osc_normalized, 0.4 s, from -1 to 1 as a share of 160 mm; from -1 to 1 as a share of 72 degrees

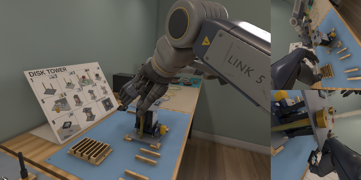R 669 -30 91, 56 11 -82, -19 98 0, 23, tips 14 20 124, 15 70 125, 6 45 64, -10 41 57, -22 41 52. L 482 202 205, 45 14 -88, -31 95 0, 33, tips 15 -23 124, 24 -71 125, 6 -71 125, -10 -40 66, -21 -39 59. Base. Camera 339 552 362, 41 -87 -27, -90 -43 2

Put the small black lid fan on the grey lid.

[-0.312, 0.089, 0.421, 0.000, -0.003, -0.112, 0.83, 0.000, 0.000, 0.000, 0.000, 0.000, 0.000, 0.000, 0.000, 0.000, 0.000, 0.000, 0.000, 0.000, 0.000, 0.000, 0.000, 0.000, 0.000, 0.000, 0.000, 0.000, 0.31, 0.000, 0.000, 0.000, 0.000, 0.000, 0.000, 0.000, 0.000, 0.000, 0.000, 0.000, 0.000, 0.000, 0.000, 0.000, 0.000, 0.000, 0.000]
